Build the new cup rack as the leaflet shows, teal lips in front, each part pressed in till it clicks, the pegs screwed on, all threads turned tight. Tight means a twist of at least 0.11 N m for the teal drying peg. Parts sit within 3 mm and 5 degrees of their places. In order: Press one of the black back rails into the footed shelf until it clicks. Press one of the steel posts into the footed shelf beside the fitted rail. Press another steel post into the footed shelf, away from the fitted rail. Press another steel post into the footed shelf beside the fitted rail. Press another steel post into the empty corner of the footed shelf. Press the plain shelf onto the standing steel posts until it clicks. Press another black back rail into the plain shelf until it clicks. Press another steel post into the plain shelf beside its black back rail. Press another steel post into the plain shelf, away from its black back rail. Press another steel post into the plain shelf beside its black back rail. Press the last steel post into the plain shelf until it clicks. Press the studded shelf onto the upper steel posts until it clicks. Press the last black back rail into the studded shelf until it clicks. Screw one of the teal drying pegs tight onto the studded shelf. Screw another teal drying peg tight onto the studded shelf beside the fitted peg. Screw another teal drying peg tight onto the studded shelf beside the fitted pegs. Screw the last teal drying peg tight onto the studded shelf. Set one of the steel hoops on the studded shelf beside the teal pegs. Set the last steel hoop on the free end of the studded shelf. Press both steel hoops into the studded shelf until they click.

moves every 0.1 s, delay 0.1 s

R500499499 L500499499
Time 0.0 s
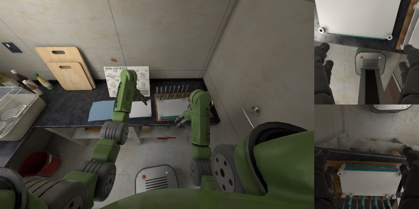C555 R558658327500600500401500486126t518426647i518574647m482574647r482426647e554624255 L469659368500600500599500514126t518574647i518426647m482426647r482574647e461611292

R499500502t500506500i500494500m500494500r500506500 L499500505
R498501508t500512500i500489500m500489500r500511500 L497502516
R497503514t500511500i500489500m500489500r500511500 L495504522500499500500
R497503518t500509499i500489499m500489499r500511499e500498516 L494505523501498500500
R497503518t500506500i500489500m500489500r500511500e500496515 L487504510502490500500
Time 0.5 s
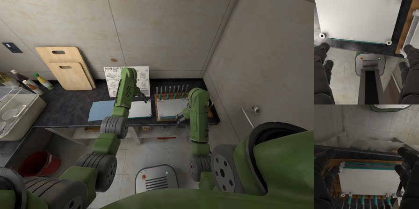C555 R558659332500600500401500486109t518438647i518562647m482562647r482438647e554624259 L468660375500600499599500515126t518574647i518426647m482426647r482574647e461608298

R497502515t500505500i500489500m500489500r500511500e500497514 L476500490502479499500
R502501510t500506500i500488500m500488500r500512500 L466499472503469499500
R508500506501499499500t500507500i500489500m500489500r500511500 L459498463504461499500
R519500504501497498500t500508500i500489500m500489500r500511500 L457499459503457498500
R528500505501496498500t500508500i500488500m500488500r500512500 L456499459502456497500
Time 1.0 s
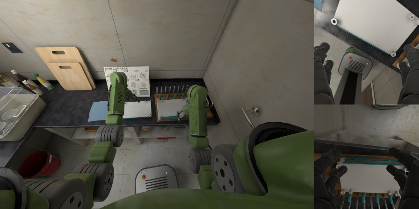C555 R560661338501600500401501485082t518448647i518546647m482546647r482454647e554623265 L452661366501600505580496560126t518574647i518426647m482426647r482574647e455615290

R536501506501496498500t500508500i500488500m500488500r500512500 L457500461502456497500
R540501506501496497500t500509500i500488500m500488500r500512500 L457501461502456497500
R542501506501495497500t500509500i500488500m500488500r500512500 L457501460502456496500
R542501506501495497500t500511500i500488500m500488500r500512500 L457500460502456495500
R540501506501495496500t500512500i500487500m500487500r500513500 L457501460502456495500
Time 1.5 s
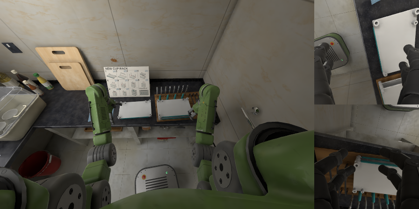C555 R579662342504600501403504477052t518461647i518529647m482529647r482471647e558623269 L430661346502599511513488598126t518574647i518426647m482426647r482574647e448626271

R538501506501495496500t500512500i500493500m500493500r500507500 L457501460502456495500
R534501506501496497500t500512500i500494500m500494500r500506500 L457501459501456494500
R529500505501497497500t500513500i500496500m500496500r500504500 L457501460501456493500
R522500503501498498500t500505498i500491497m500491497r500509497 L457501460502456492500
R516500501501498498500t500517493i500472488m500472488r500528488 L457502459502456492500
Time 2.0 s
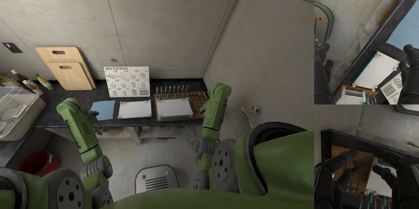C555 R597663345509600503405509470022t518480647i518518647m482518647r482482647e563622275 L407661327502599517438488577126t518574647i518426647m482426647r482574647e443631258

R509499500t500502499i500498499m500498499r500502499 L458501460502458492500
Rt500512496i500487494m500487494r500513494 L460501462501460492500
Rt500495504i500514506m500510504r500490504 L468500469501467493500
R500500499i500511504 L477500478500476495500
L487500487500486497500
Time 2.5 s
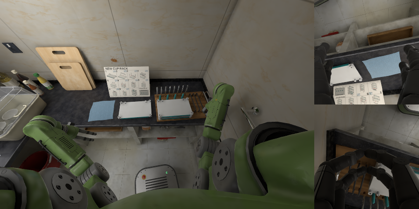C555 R601663346510599503406510469004t518488645i518507644m482509644r482491644e565622276 L388662309503597522402498520126t518574647i518426647m482426647r482574647e440634251

Rt500498501 L495499494
hold
Rm500501500r500499500
hold
hold
hold
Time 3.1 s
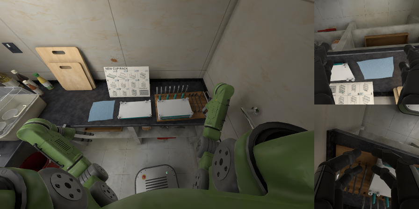C555 R601663345510599503406511469017t518483647i518516646m482516647r482484647e565622276 L386662307503597522401500512126t518574647i518426647m482426647r482574647e438634251

R500499498
L500499498
hold
R500499499
hold
B501500501
B507498508
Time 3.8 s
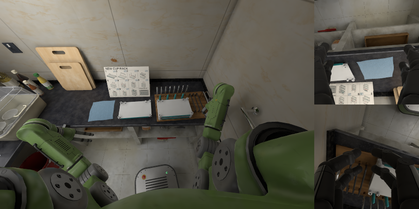C555 R601662345510599503406511469017t518483647i518516646m482516647r482484647e564622276 L386662307503597522401500512126t518574647i518426647m482426647r482574647e439634251

B517496520
B530493535
B540491546
B548490555
B553489560
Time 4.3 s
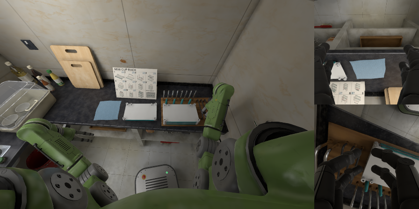C555 R601662346510599504406511469017t518483647i518516646m482516647r482484647e565623274 L386661308503597523401500512126t518574647i518426647m482426647r482574647e439634251

B555489562
B552489560
B547491555
B539492546
L499499496 B530494535
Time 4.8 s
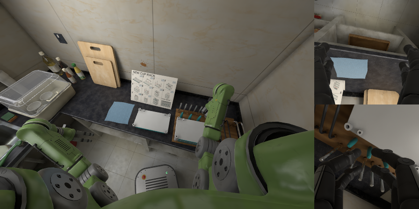C555 R601663344510599503406510468017t518483647i518516646m482516647r482484647e565622271 L386662306503598522401500512126t518574647i518426647m482426647r482574647e438634248

B518496521
hold
hold
hold
hold
